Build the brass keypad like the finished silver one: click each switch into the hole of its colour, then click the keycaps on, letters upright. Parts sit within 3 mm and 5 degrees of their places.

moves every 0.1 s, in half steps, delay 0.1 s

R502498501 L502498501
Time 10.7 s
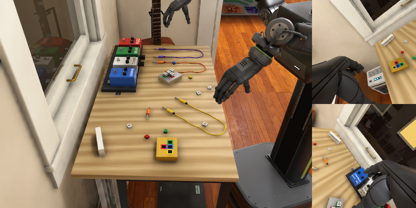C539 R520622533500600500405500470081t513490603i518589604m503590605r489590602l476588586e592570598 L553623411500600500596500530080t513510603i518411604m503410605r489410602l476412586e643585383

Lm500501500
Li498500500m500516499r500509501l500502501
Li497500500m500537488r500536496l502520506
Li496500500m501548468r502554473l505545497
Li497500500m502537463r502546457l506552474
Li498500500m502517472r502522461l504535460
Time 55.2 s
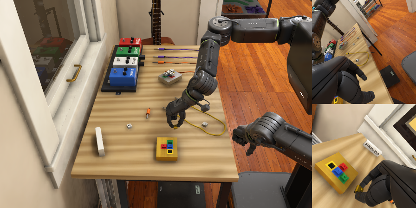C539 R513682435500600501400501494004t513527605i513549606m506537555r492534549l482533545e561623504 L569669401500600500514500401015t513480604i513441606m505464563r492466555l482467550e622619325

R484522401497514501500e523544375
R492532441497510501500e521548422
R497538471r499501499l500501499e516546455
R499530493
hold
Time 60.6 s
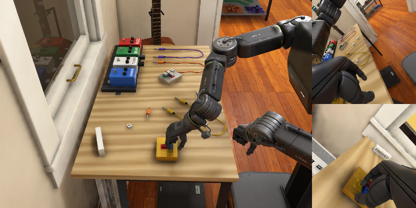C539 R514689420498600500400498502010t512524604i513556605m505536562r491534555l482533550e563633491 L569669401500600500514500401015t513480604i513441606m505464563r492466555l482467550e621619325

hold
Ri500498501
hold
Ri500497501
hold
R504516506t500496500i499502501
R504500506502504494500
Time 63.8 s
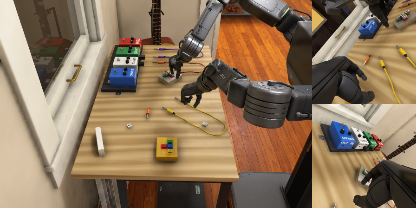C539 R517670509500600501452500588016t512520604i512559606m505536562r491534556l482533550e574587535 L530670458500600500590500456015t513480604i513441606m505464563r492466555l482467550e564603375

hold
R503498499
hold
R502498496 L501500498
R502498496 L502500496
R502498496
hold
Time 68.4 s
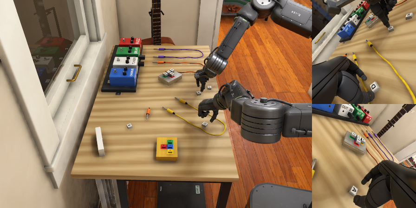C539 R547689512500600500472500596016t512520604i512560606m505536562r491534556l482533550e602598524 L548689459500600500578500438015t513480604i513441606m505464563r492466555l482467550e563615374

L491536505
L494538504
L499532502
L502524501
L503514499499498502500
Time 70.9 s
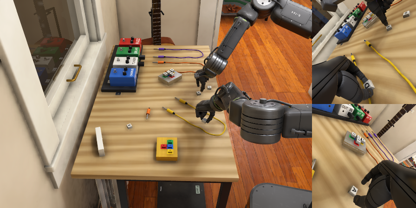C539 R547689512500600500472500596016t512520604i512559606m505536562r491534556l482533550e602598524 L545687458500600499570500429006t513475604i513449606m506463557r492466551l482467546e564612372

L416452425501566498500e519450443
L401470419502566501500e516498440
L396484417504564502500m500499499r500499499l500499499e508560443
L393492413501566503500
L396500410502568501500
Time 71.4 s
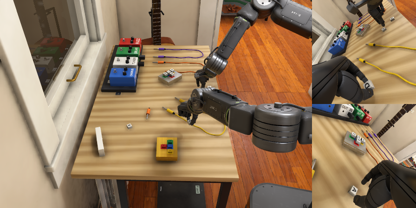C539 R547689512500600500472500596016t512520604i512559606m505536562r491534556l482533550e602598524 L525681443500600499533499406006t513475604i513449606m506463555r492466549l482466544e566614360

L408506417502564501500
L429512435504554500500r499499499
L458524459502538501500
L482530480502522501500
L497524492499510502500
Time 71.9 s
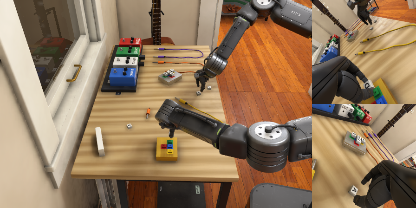C539 R547689511500600500472500596016t512520604i512559606m505536562r491534556l482533550e602598524 L511684432501600500499500400006t513475604i513449606m506462554r491465548l482465544e565627364

hold
hold
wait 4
L504498502
hold
hold
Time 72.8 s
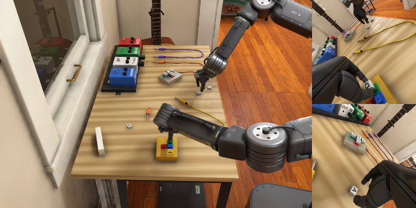C539 R547689511500600500472500596016t512520604i512559606m505536562r491534556l482533550e602598524 L511686431500600500498500400006t513475604i513449606m506462554r491465548l482465544e565628364

hold
L502500501
L502504501
L502506501
L502508501
L502508501
L503508499
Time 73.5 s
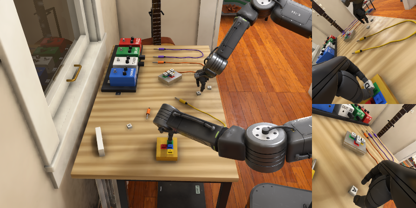C539 R547689511500600500472500596016t512520604i512559606m505536562r491534556l482533550e602598524 L510687432500600500498500400006t513475604i513449606m506462554r491465548l482465544e565628365

L503508499
L503508499
hold
hold
L502500501
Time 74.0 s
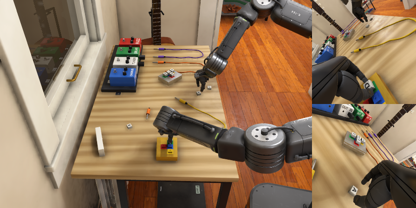C539 R547689511500600500472500596016t512520604i512559606m505536562r491534556l482533550e602598524 L510689432500600500498500400006t513475604i513449606m506462554r491465548l482465544e565629365

hold
hold
hold
Lt500496499i501504499
Lt499500500i500500501
Lt500501500i500499500
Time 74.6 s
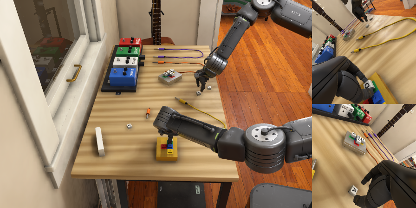C539 R547689511500600500472500596016t512520604i512559606m505536562r491534556l482533550e602598524 L510689432500600500498500400007t513475604i513449606m506462554r491465548l482465544e565629365

Lt500502500i499499500
Lt500502500i499498499
Lt500503500i499497500
Li500497500
Lt500501500i500497500m500500502r500500502l500500501
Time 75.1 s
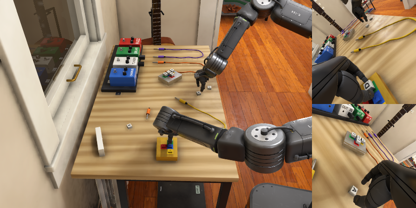C539 R547689511500600500472500596016t512520604i512559606m505536562r491534556l482533550e602598524 L510689432500600500498500400012t513478605i512446606m506462555r491465548l482465544e565629365

Lt500499500r500500503
Lm500502504r500501503l501502503
L503492499m500500503r500500502l501502503
L503482499m500500502r500500502l500501502
L504476495m500500502r500500502l500500501
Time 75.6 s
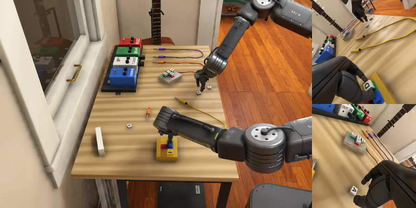C539 R547689511500600500472500596016t512520604i512559606m505536562r491534556l482533550e602598524 L510689432500600500498500400012t513478605i513443606m506463558r491465552l482467547e565629365

L505476487m500500502l500500501
L504484480r500500502l500500501
L504492474m500500502l500500501e503492486
L503498477l501500501
L504502484r500501501l501500501
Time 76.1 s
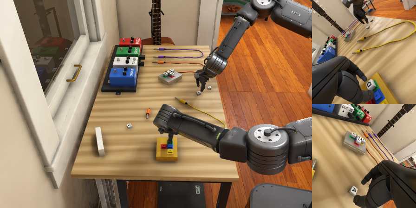C539 R547689511500600500472500596016t512520604i512559606m505536562r491534556l482533550e602598524 L510686428500600500498500400012t513478605i513443606m506463561r491465554l482467549e566627361

Lm499500501l501500501
Ll500500501
hold
hold
R500512506 L501506498
R496526509 L499512497
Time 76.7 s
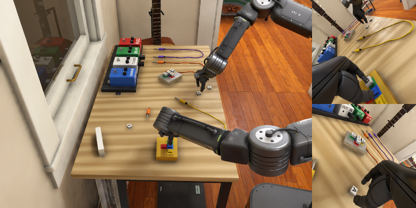C539 R547689511500600500472500596016t512520604i512559606m505536562r491534556l482533550e602598524 L511686427500600500498500400012t513478605i513443606m505464562r491466555l482467550e566627361

R497538512 L499518497
R499540508 L498520495
R498534504 L498524495
R497528501 L497526492
R498516499 L496526494i499500500
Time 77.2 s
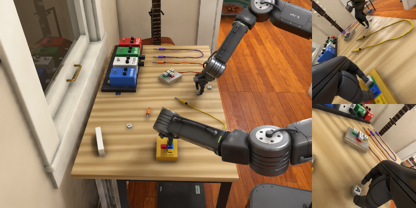C539 R546696513500600500472500596016t512520604i512559606m505536562r491534556l482533550e600604523 L510687427500600501497501400012t513478605i513444605m505463562r491466555l482467550e566629362

hold
hold
L497524492496498500500
Li498498501
hold
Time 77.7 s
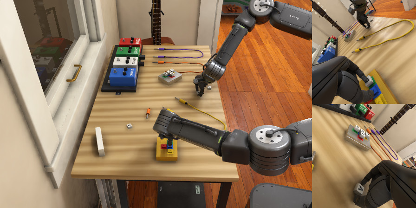C539 R547697513500600500472500596016t512520604i512559606m505536562r491534556l482533550e600605523 L510688427500600502498502400011t513478605i513445604m505463562r491466555l482467550e566629362

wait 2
Li498498502
R494502498 Li498497502
hold
R494504498
R496502498
Li497497501
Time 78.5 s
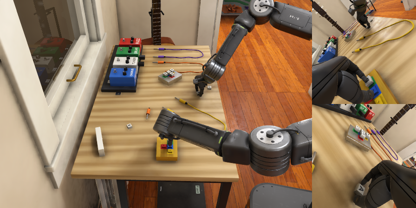C539 R546697513500600500472500596016t512520604i512559606m505536562r491534556l482533550e600605523 L510687427500600502498502400011t513478605i513444606m505463562r491466555l482467550e566629362

hold
Li497496501
Rt500504500i500493499 L497520492t500502500i497493501
Rt500505500 L497504492i498493500
L499482493496500500500t500502500i498492500
Rt500504500i500495500 L502450496496504500500i498493500
Rt501504500 L518418499497508501500i499496500e501454481
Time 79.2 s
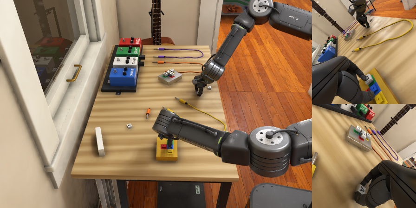C539 R545698513500600500472500596009t511524604i513553605m505536562r491534556l482533550e600605523 L510687426500600501498501400016t512480605i512438606m505463562r491466555l482467550e566629361

Rt501500500i500499500 L545398497497512501500i501502500e509440463
Rt501504499i501496499m500500499r500500499 L572404493500512500500i501504500
Rt500507498i501494498m500500497r500500497l501500498 L599432491500514500500i501504500
L619462488501514498500
Rt500508498i501492498m500500497 L633484487501514498500
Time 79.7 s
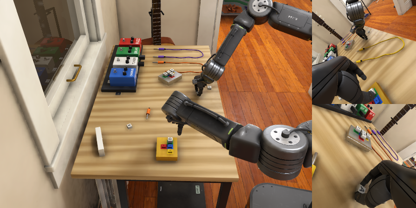C539 R545698513500600500472500596007t512525604i513552605m505536560r491534553l482533549e600605523 L523670424499600500489500401016t512480605i513440606m505464562r491466555l482467550e570618349

R502494501500498500500m500500497r500500498l500500498 L639494487501514498500e545486427
R502478501500496500500r500500498e503484499 L641498488501514498500
R502456501500490500500i501493498m500500497r500500498l500500498 L641500488501514498500
R503436499500476500500e525460523 L641500488501514498500
R500420494500458500500t501508498m500500498r500501498l501501498e539460542 L639500487499514497500
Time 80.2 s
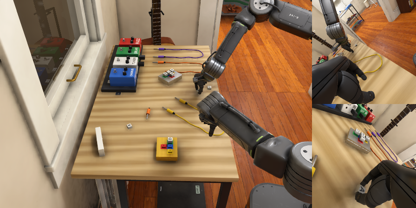C539 R546692513500600500467500594006t511525604i513551605m505537556r492534551l482533546e602601524 L550669421499600500480500402016t512480605i513440606m505464562r491466555l482467550e579616334

R500404485500444500500 L639500487499516497500
R496398472500434500500e553460550 L634500490499514497500
R494402452500430500500m500501499r500501499l500501499e543468537 L620500491501514498500
R489420431500428500500e530484527 L601500491501510498500
R487448410499428502500e508504512 L576500494501508498500
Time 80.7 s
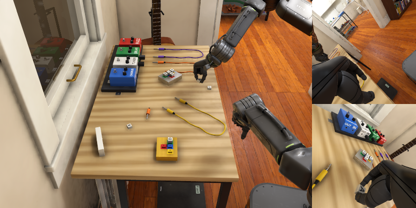C539 R544673506500600500430500572007t511525604i513551605m506537555r492535549l482535544e612593533 L575669418499600500471500404016t512480605i513440606m505464562r491466555l482467550e587616326

R484474396499430502500 L554500496
R482492389500430500500
R482496389498432499500
R485500399498438499500
R488500417497448501500e478504474
